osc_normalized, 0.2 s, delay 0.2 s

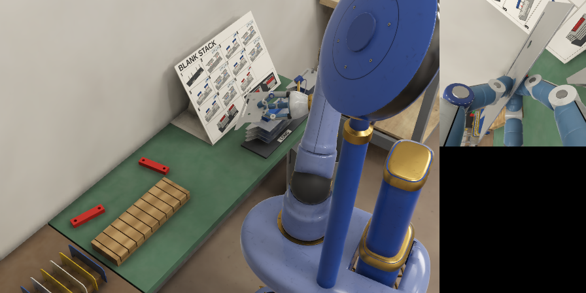R 326 -260 190, 93 30 -22, -25 6 -97, 0, tips 0 -7 146, 5 4 145, -5 4 146. Base. Camera -226 1026 1379, 34 -63 -70, -88 -47 -1

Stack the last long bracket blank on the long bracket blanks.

[-0.076, -0.217, -0.071, -0.063, -0.034, -0.226, 0.49, 0.000, 0.000, 0.000, 0.000, 0.000, 0.000, 0.000, 0.000, 0.000, 0.000, 0.000, 0.000]
